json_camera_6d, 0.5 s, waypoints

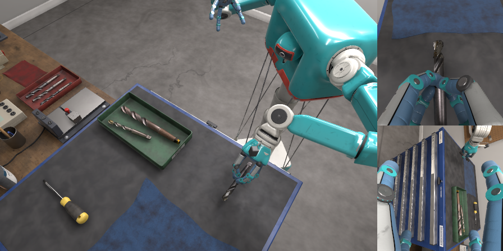R 152 -413 965, 10 99 -11, -91 5 -41, 126, tips 0 -73 123, 72 0 123, 0 72 123, -72 0 123. L 146 157 729, -51 84 20, -82 -41 -39, 5, tips 0 1 119, 6 0 122, 0 -17 121, -16 0 122. Camera 773, 0 -57 -82
{"right": {"position": [0.152, -0.413, 0.965], "rotation": [0.401, -0.146, -0.905, -0.910, 0.049, -0.411], "gripper": 0.126, "thumb": [0.000, -0.073, 0.123], "index": [0.072, 0.000, 0.123], "middle": [0.000, 0.072, 0.123], "ring": [-0.072, 0.000, 0.123]}, "left": {"position": [0.146, 0.157, 0.729], "rotation": [0.245, 0.366, -0.897, -0.824, -0.409, -0.392], "gripper": 0.005, "thumb": [0.000, 0.001, 0.119], "index": [0.006, 0.000, 0.122], "middle": [0.000, -0.017, 0.121], "ring": [-0.016, 0.000, 0.122]}}

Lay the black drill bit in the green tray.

{"right": {"position": [0.151, -0.413, 0.965], "rotation": [0.401, -0.146, -0.904, -0.910, 0.049, -0.411], "gripper": 0.126, "thumb": [0.000, -0.073, 0.123], "index": [0.072, 0.000, 0.123], "middle": [0.000, 0.072, 0.123], "ring": [-0.072, 0.000, 0.123]}, "left": {"position": [0.015, 0.091, 0.762], "rotation": [-0.249, 0.377, -0.892, -0.607, -0.778, -0.160], "gripper": 0.000, "thumb": [0.000, -0.028, 0.088], "index": [-0.035, 0.000, 0.065], "middle": [0.000, 0.026, 0.075], "ring": [0.027, 0.000, 0.074]}}
